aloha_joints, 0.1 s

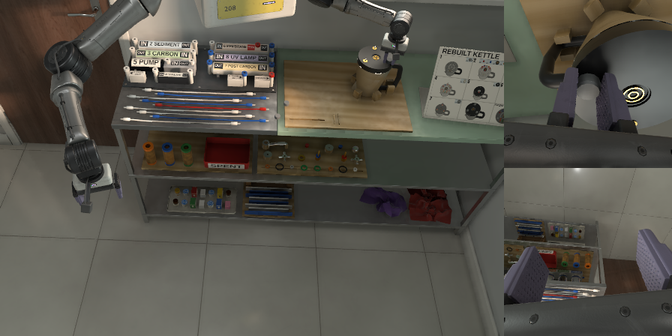R joints 33 62 -36 82 67 -87 8, 490 -539 364, 0 0 -100, 0 -100 0, 94. L joints -43 16 58 97 44 -84 -87, -6 628 213, 0 0 -100, -59 -81 0, 23. Torso joints 694. Base. Camera 1278 -337 1456, -57 17 -80, 26 97 2
[-0.756, 0.279, 1.008, 1.691, 0.761, -1.458, -1.518, 0.24, 0.577, 1.086, -0.628, 1.425, 1.173, -1.519, 0.143, 1.00, 0.694, 0.000, 0.000, 0.000]

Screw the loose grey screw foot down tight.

[-0.817, 0.316, 0.954, 1.688, 0.814, -1.398, -1.762, 0.14, 0.577, 1.088, -0.627, 1.428, 1.174, -1.521, 0.144, 1.00, 0.693, 0.000, 0.000, 0.000]
